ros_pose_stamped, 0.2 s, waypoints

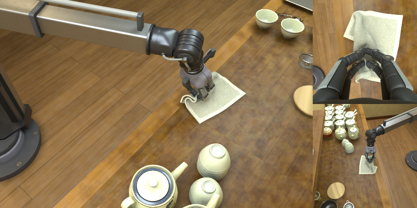R 387 1063 32, -18 27 -95, 74 67 5, 0, tips 18 -2 147, 18 7 148, -18 9 148, -18 -7 148. Camera 1017 854 791, -61 6 -79, 9 100 1
pose: {position: {x: 0.3868, y: 1.0629, z: 0.0316}, orientation: {x: -0.398, y: -0.903, z: -0.089, w: 0.139}}
gripper: {position: 0.0000}
thumb: {thumb_x: 0.0184, thumb_y: -0.0016, thumb_z: 0.1470}
index: {index_x: 0.0184, index_y: 0.0074, index_z: 0.1483}
middle: {middle_x: -0.0184, middle_y: 0.0095, middle_z: 0.1476}
ring: {ring_x: -0.0184, ring_y: -0.0069, ring_z: 0.1476}

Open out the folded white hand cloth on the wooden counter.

pose: {position: {x: 0.3884, y: 1.0497, z: 0.0306}, orientation: {x: -0.411, y: -0.896, z: -0.084, w: 0.145}}
thumb: {thumb_x: 0.0184, thumb_y: 0.0263, thumb_z: 0.1281}
index: {index_x: 0.0184, index_y: -0.0339, index_z: 0.1182}
middle: {middle_x: -0.0184, middle_y: -0.0316, middle_z: 0.1186}
ring: {ring_x: -0.0184, ring_y: 0.0340, ring_z: 0.1178}
